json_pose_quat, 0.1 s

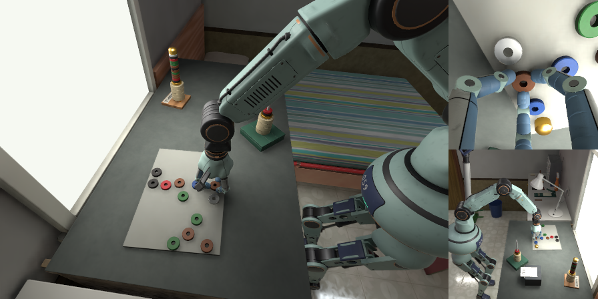R 528 116 23, 1 0 -100, 76 -65 1, 25, tips 0 -20 146, 17 9 146, -18 11 146. Base. Camera 445 460 573, 12 -66 -74, -97 -24 5
{"arm": {"position": [0.528, 0.116, 0.023], "rotation": [0.002, 0.907, 0.421, 0.002], "gripper": 0.025, "thumb": [0.000, -0.020, 0.146], "index": [0.017, 0.009, 0.146], "middle": [-0.018, 0.011, 0.146]}, "base": [0.000, 0.000, 0.000]}

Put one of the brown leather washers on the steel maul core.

{"arm": {"position": [0.529, 0.115, 0.032], "rotation": [0.003, 0.907, 0.421, 0.002], "gripper": 0.010, "thumb": [0.000, -0.008, 0.141], "index": [0.001, 0.001, 0.138], "middle": [-0.003, 0.001, 0.137]}}
